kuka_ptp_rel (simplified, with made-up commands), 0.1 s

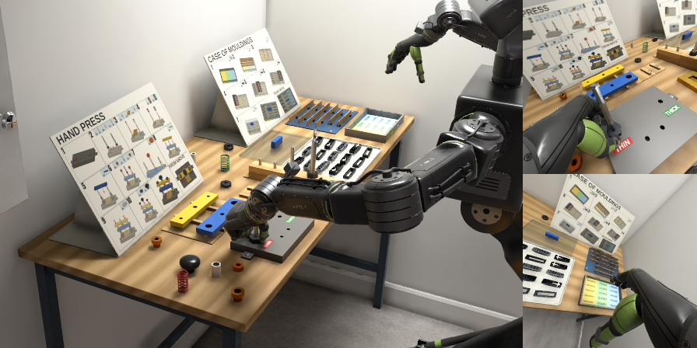R joints 95 99 -64 130 -100 90 -130, 341 -418 232, 1 0 -100, 94 -35 0, 96, tips 15 -12 123, 21 106 124, 4 106 125, -13 107 122, -28 104 102. L joints 100 80 -118 103 106 -32 9, 464 329 35, -8 -38 -92, -98 17 1, 12, tips 16 -27 124, 15 -65 125, 6 -44 68, -10 -41 61, -21 -40 55. Torso joints 342. Base. Camera -113 1522 828, 39 -81 -43, -90 -44 2

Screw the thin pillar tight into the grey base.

L: PTP_REL {A1 -2.06, A2 -1.72, A3 2.26, A4 -3.74, A5 6.83, A6 -4.04, A7 -10.79}
L: GRIP(0.0)
L: SET_thumb({thumb_x -0.1, thumb_y -1.1, thumb_z -0.1})
L: SET_little({little_x -0.2, little_y -0.2, little_z -1.2})
